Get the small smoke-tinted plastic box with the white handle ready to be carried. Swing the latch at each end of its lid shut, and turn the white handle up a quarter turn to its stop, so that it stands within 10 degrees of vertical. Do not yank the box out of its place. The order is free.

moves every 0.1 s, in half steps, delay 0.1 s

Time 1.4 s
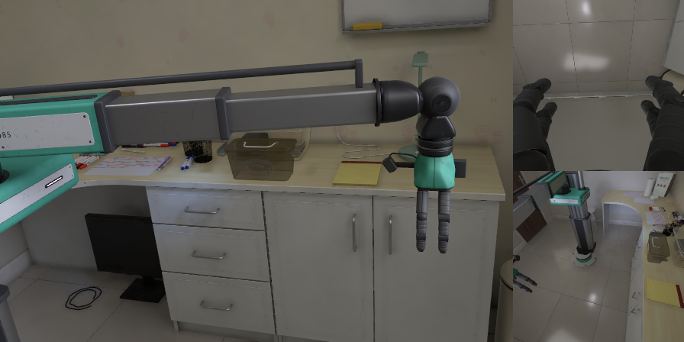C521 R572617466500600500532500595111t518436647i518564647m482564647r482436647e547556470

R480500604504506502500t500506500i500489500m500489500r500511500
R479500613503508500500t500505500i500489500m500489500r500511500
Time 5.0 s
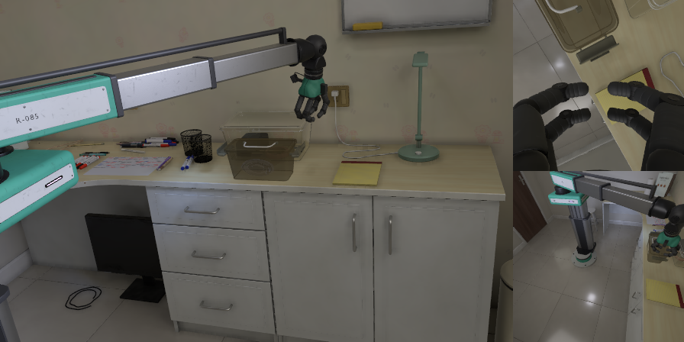C521 R536616658492598519568491573020t518482631i518518630m482518630r482482630e522555630

R499518498e499518498
R500530500e500530500
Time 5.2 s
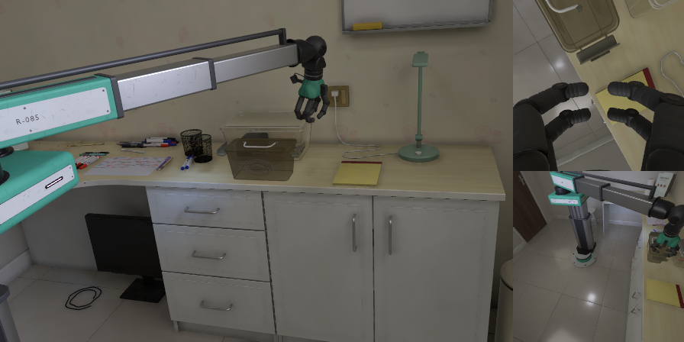C521 R536617658492598519568491573020t518482631i518518630m482518630r482482630e522557630

R501542502e501538502
R500552500e500542503
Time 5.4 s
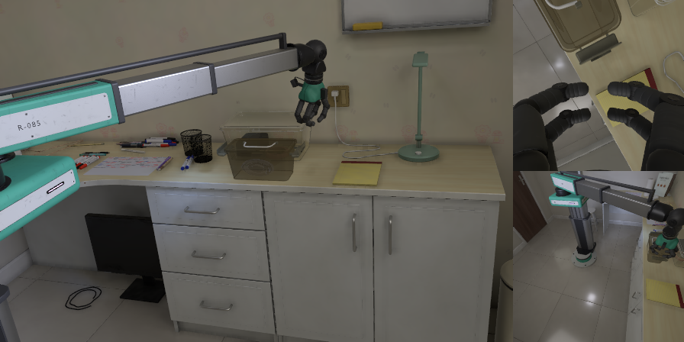C521 R536622658492598519568491573020t518482631i518518630m482518630r482482630e522562630

R500556500e498544504
R500556500e500542503
